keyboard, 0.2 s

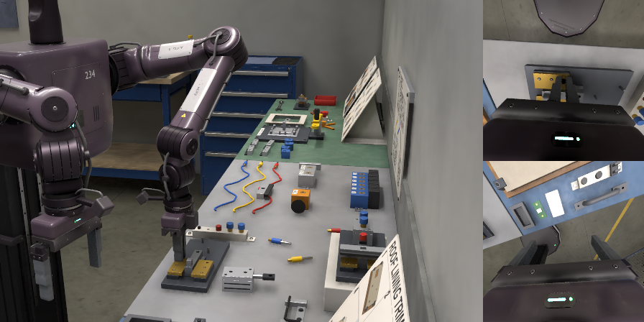R -289 483 864, 0 100 0, -43 0 -90, 110. L -153 645 1252, -1 100 0, 23 0 97, 8. Base. Camera 694, 0 31 95, 100 1 0

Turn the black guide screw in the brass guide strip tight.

L> z15
